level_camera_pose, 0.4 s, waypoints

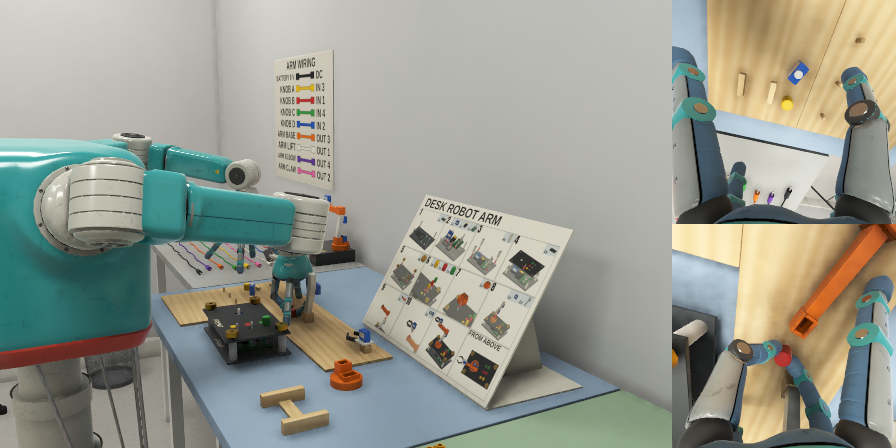R -93 434 1291, 0 100 1, 100 0 -8, 9, tips 0 -12 123, 89 0 115, 0 10 122, -90 0 114. L -221 378 1503, 0 100 1, -7 1 -100, 126, tips 0 73 123, 93 0 112, 0 -73 123, -96 0 108. Base. Camera 450, 0 19 98, 100 1 0
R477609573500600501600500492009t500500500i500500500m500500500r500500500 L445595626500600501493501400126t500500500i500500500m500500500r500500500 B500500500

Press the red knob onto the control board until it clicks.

R477597573500600501598500481000t500522485i497500502m500472479r507500504 L445595626500600501493501400101t500483500i503500497m500518500
